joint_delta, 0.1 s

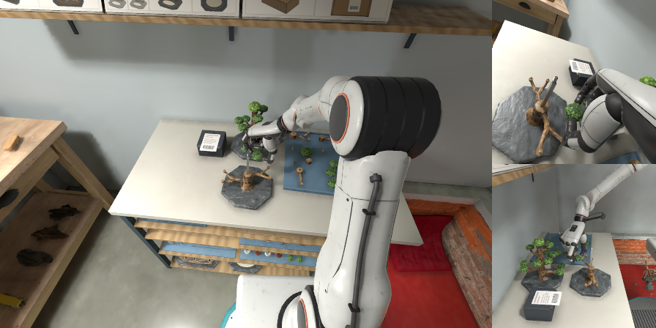R joints 1 25 105 38 51 -102, 624 131 123, -10 6 -99, 59 81 -1, 21, tips 24 37 154, 24 96 156, 9 64 89, -14 61 80, -31 59 72. Torso joints 573. Base. Camera 19 159 786, 65 2 -76, 3 -100 0

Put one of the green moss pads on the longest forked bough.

R449537458482541459485t501506498i501494498m500500500r500500500l501500500 B500500500
